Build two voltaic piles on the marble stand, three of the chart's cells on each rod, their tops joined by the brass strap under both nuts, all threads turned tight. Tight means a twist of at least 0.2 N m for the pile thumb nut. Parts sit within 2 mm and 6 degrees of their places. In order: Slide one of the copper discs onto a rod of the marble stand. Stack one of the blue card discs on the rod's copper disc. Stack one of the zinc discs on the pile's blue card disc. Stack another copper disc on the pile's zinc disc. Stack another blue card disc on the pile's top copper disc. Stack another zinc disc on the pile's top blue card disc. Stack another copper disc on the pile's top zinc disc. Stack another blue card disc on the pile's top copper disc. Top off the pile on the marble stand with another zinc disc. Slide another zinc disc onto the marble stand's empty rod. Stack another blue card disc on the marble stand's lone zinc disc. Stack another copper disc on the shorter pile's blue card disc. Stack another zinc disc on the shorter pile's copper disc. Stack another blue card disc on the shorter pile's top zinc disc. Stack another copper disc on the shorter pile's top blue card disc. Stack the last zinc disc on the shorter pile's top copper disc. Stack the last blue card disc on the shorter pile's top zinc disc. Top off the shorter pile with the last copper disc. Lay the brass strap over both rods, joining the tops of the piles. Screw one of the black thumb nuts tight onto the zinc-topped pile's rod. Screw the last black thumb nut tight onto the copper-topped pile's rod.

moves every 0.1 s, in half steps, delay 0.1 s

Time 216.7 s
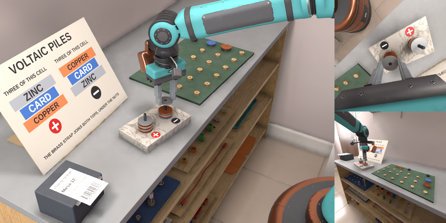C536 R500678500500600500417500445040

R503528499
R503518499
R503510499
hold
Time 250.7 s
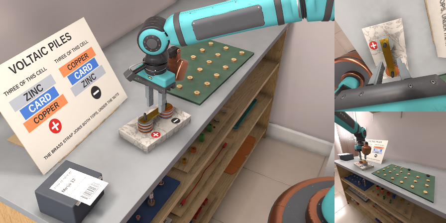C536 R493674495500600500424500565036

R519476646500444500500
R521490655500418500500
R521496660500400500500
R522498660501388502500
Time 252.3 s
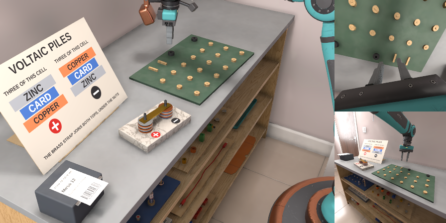C536 R505673597500600499501499400036

R509572549
R503548519502488500500
hold
hold
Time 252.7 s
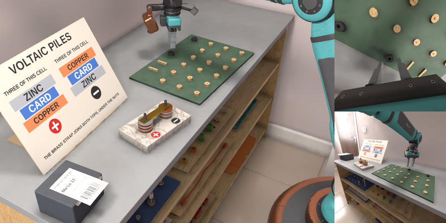C536 R506684606500600500519500402036

R500500498
hold
hold
hold
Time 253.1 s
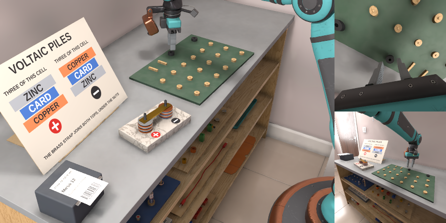C536 R506684606500600500519500402036

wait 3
R500512500
R500526500
R500538500
R500538500
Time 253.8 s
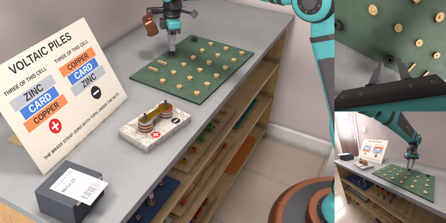C536 R506686606500600500519500402036

R500530500
R502520498
hold
hold
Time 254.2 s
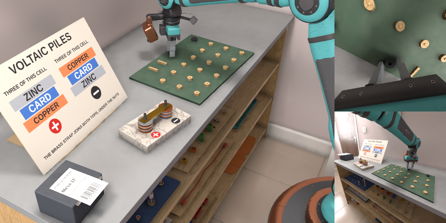C536 R505692606500600500519500402036

hold
R500498500500500500464
hold
hold
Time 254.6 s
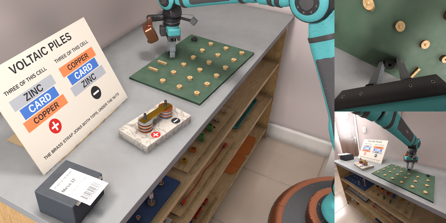C536 R506693606500600500519500402026

hold
R502492498
R502470498
R501440494
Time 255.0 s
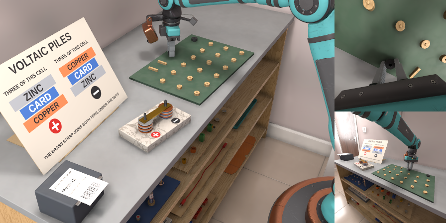C536 R505692606500600500519500402024

R498402477500494500500
R493382450500486500500
R485396409500468500500
R481428373500446500500
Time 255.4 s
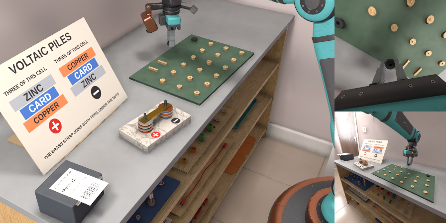C536 R504675599500600501526501403024

R477464347498420499500
R476484336498400499500
R475494331498390499500
R474498331497384500500
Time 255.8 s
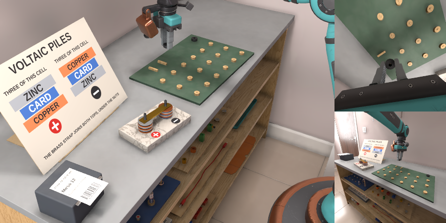C536 R501671577500600501564500423024

R474498329499382501500
R474498330498382501500
R475498329498382501500
R475498330498382499500
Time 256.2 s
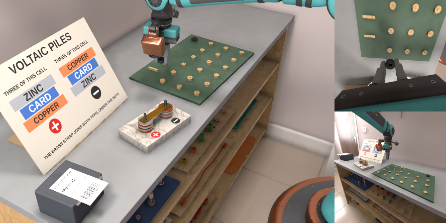C536 R495671546500600501599500487024

R474498330498382498500
R475498331498382500500
R475498331498384500500
R475498331497388501500
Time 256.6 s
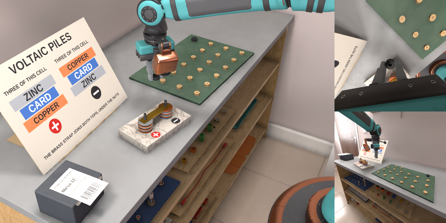C536 R491671521500600501590499545024

R474498330497402501500
R475498335499420502500
R479502358500448500500
R485504388500470500500
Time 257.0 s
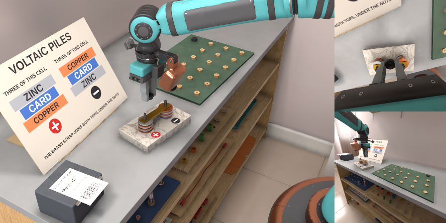C536 R486671491500600501551499586024

R490504433
R495502466
hold
R503498496498500501500
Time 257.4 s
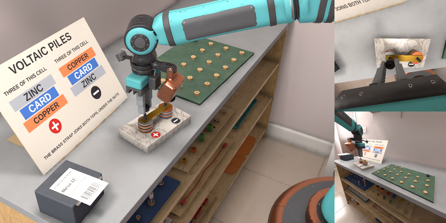C536 R485672483500600501546499589024

hold
hold
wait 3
R502502499
R500508500
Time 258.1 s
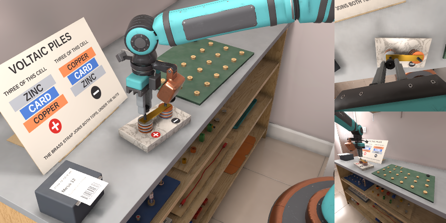C536 R485672483500600500546500589024

R501514502
R503516501
R503518501
R502518499
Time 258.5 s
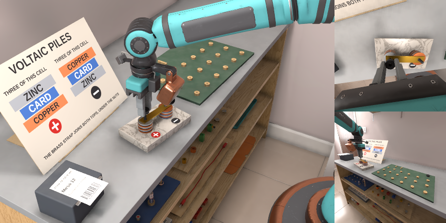C536 R485675483500600500546500589024

R502518499
R502514499
hold
R502502499
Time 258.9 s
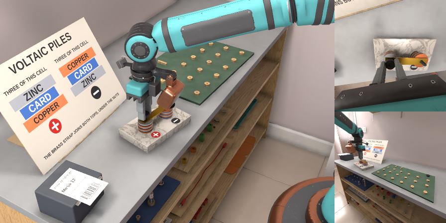C536 R485677483500600500547500589024

hold
hold
R502500499500546500500
R502500499500592500500
R502500499500626500500
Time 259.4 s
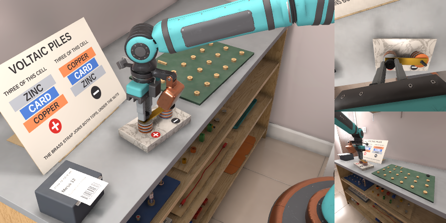C536 R485678483500600500556500583024

R502500499500638500500
R501500498500642500500
R503500499500644500500
R502500501500644500500
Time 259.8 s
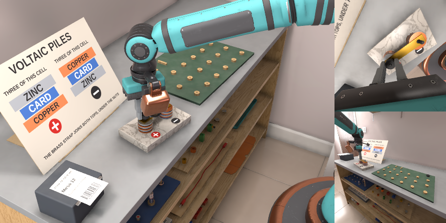C536 R485678483500600500596500529024

R502500500500644500500
R502500500500644500500
R502500499500644500500
R502500499500644500500
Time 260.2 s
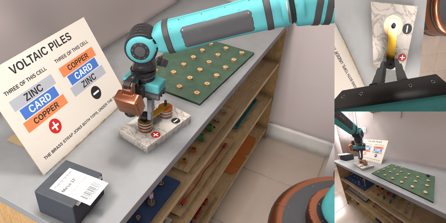C536 R485678483500600500587500450024

R501498499501644501500
R501498498500644500500
R501498498500644500500
R502498500500644500500
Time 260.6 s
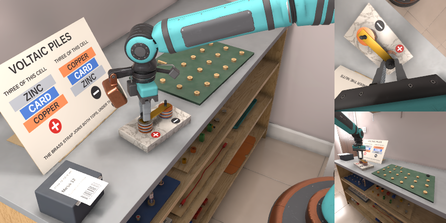C536 R485678483500600500523500403024

R502498500500644500500
R502498500500644500500
R502498499500644500500
R502498499500644500500
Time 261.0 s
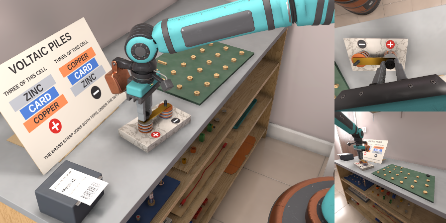C536 R485678483500600500445500417024

R501498499500644500500
R501498498500644500500
R502498501500644500500
R502498500500644500500
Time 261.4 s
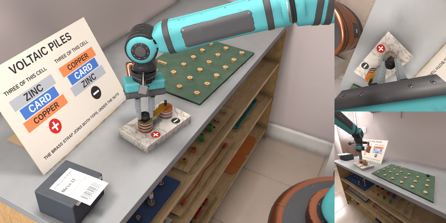C536 R485678483500600500401500484024

R502498500500642500500
R502498500500642500500
R502498499500628500500
R502498499500612500500
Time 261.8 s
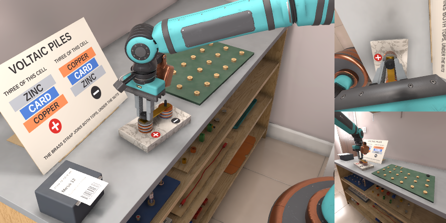C536 R485678483500600500421500561024

R503498500500584500500
R503498499500556500500
R503498499500496500500
R502498501500434500512
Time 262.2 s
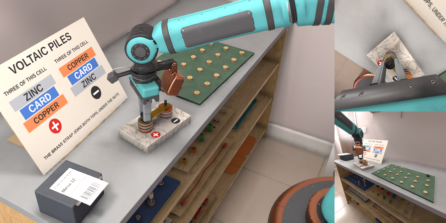C536 R485678483500600500464500593024

R502498501500388500500
R502498501500366500500
R503496500500360500500
R502496499500358500500
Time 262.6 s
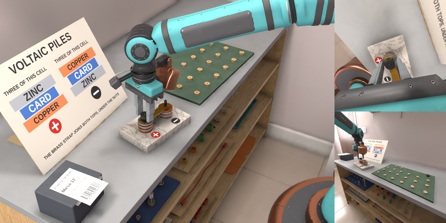C536 R485678483500600500425500566036

R502496499500356500500
R502498499500356500500
R504498500500356500500
R504496500500358500500
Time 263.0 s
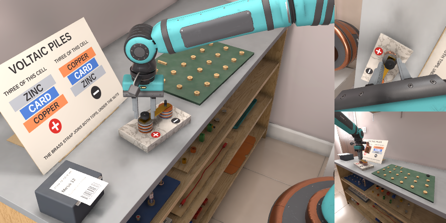C536 R485678483500600500400500490036

R504496499499358502500
R503496499499358502500
R503498500499358502500
R503498500500358500500
